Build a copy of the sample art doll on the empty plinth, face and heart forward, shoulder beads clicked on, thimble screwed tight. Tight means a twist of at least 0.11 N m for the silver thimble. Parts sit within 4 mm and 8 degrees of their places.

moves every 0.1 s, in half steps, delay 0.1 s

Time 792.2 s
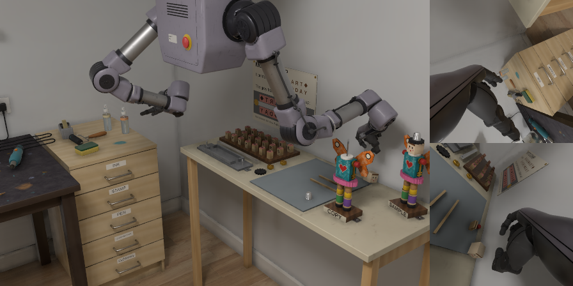C522 R630678660531593520468491594016t516525608i523568610m505544574r489540566l473537560e553631594 L421660737410542512476476406096t515512623i526395624m505394625r484394622l460398603e394605668

R472576574505468480500
R475574574506470482500
R474574571506472485500
R481558556504482489500
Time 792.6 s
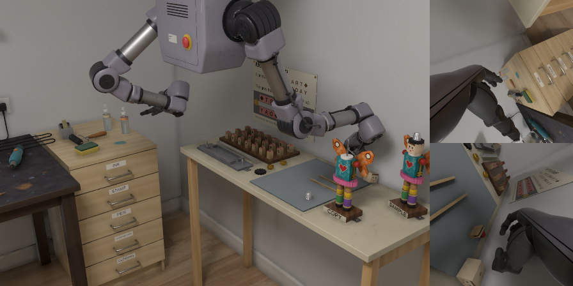C522 R624696677538587533444493583016t516525608i523568610m505544574r489540566l473537560e554629610 L421660737410542512476476406096t515512623i526395624m505394625r484394622l460398603e394605668

R485544542504490493500
R491522523
R498506508500498500500
hold
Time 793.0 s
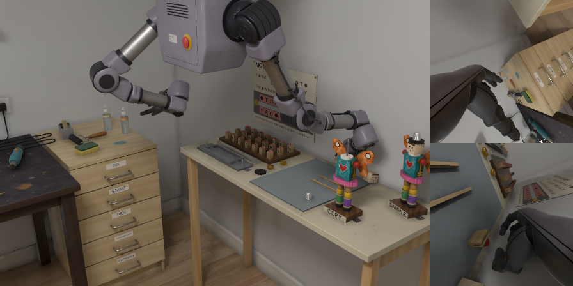C522 R622702684539585536440493580016t516525608i523568610m505544574r489540566l473537560e556626615 L421660737410542512476476406096t515512623i526395624m505394625r484394622l460398603e394605669

R501500498
R501504498
R501516498
R501530498501500498500
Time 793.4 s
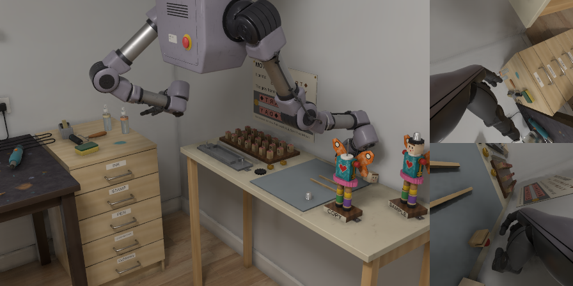C522 R622702683538585536440493580016t516525608i523568610m505544574r489540566l473537560e556626615 L421660737410542512476476406096t515512623i526395624m505394625r484394622l460398603e394605669

R501536498
R498538499
R500528500
R500520500
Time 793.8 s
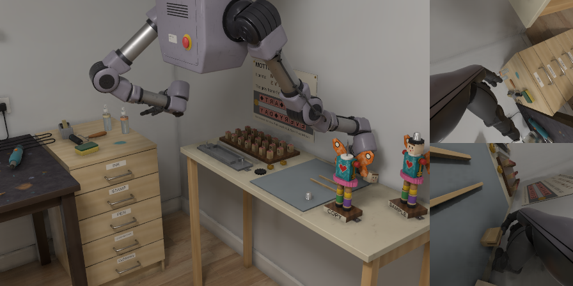C522 R622710683539585536440493580016t516525608i523568610m505544574r489540566l473537560e561623618 L421660737410542512476476406096t515512623i526395624m505394625r484394622l460398603e394605669

R500512500
hold
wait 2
R498502499t500503500i500497500
R497502498t500505500i500496500
